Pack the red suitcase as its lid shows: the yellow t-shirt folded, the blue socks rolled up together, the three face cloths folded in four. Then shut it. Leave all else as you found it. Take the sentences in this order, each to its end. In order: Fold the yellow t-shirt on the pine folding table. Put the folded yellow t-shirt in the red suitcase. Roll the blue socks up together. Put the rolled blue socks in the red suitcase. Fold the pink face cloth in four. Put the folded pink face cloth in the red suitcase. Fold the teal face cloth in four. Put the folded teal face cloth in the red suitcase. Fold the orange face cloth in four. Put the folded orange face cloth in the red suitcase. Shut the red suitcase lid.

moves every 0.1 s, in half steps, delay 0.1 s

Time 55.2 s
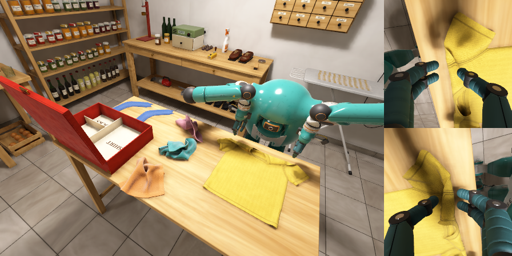C538 R570654443501600500564500577030t500476646i512523646m488523646e505618471 L636652406501600500436500423030t500524645i512477646m488477646e704576382

hold
hold
L479502501500498500500t500495500i500504500m500504500
L462504502500494500500e453506483
L444506502501492498500t500496500i500504500e436516472
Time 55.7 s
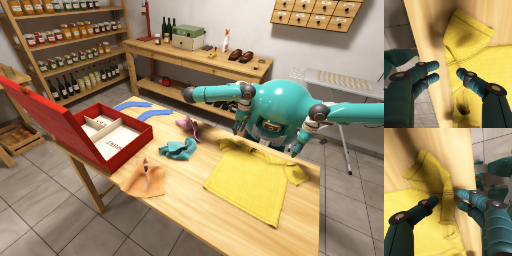C538 R571654443501600500564500577030t500476646i512523646m488523646e505618471 L632653406501600500438500422024t500520645i512479646m488480646e699576380

L437510504503492499500i500501500m500501500e428524471
L437514504502490501500t500493498i500506499m500505499e427524477
L441516503502490501500t500498500i500501500m500501500
L443520504502490501500t500494498i500505499m500504499
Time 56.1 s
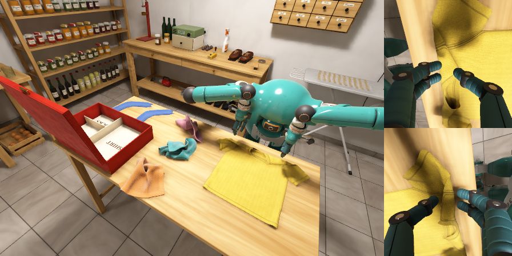C538 R570654443501600500564500577030t500476646i512523646m488523646e505618471 L620655407501600501443502418016t500516644i512483646m488482646e687579376

L447522504500490500500t500503501i500499501m500500501
L452524504501490498500
L456528504503492499500
L461536504502494501500i500499500
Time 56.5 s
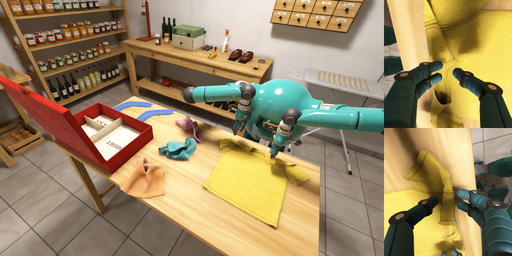C538 R570654443501600500564500577030t500476646i512523646m488523646e505618471 L609660408502600503449503414018t500517645i512483647m488483646e674581375

L465540504502498501500
L474538503503500499500
L482532501
L491518500
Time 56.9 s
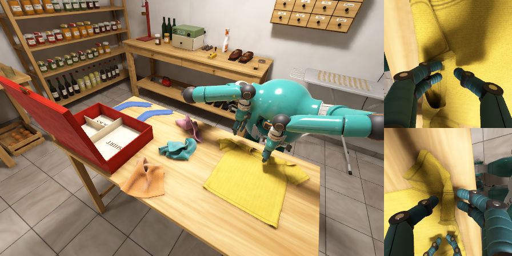C538 R570654443501600500564500577030t500476646i512523646m488523646e505618471 L602669408503600504450505413019t500518645i512482647m488483647e663587374

hold
hold
hold
L500502500
hold
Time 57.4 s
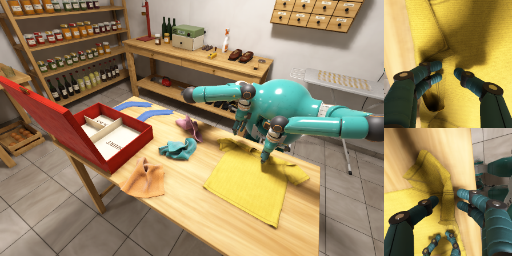C538 R570654443501600500564500577030t500476646i512523646m488523646e505618471 L601669409502600504450505413019t500518645i512482647m488483647e663587374

L500504500
L500504500
L500504500
L500504500
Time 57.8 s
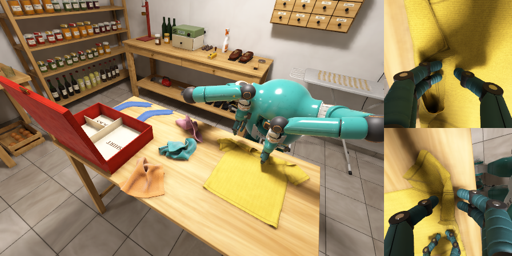C538 R570654443501600500564500577030t500476646i512523646m488523646e505618471 L601670409502600504450505413019t500518645i512482647m488483647e663587374

hold
L502502501
L502504501
L500504500
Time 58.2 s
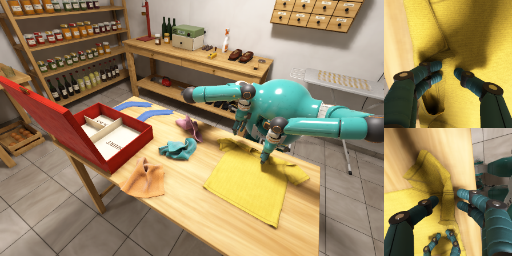C538 R570654443501600500564500577030t500476646i512523646m488523646e505618471 L602671409503600504450505413019t500518645i512482647m488483647e662587374

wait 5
L500502500
L500504500
hold
L500504500
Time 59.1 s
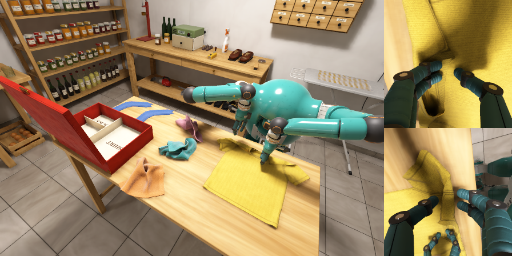C538 R570654443501600500564500577030t500476646i512523646m488523646e505618471 L601671409502600504450505413018t500518645i512482647m488483647e662588374

hold
hold
Lt500501501
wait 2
L502504501t500511500i500491500m500490500
L503504504t500522500i500480500m500479500
L502502505t500534499i500469499m500468499
L502502505t500535498i500468498m500468497
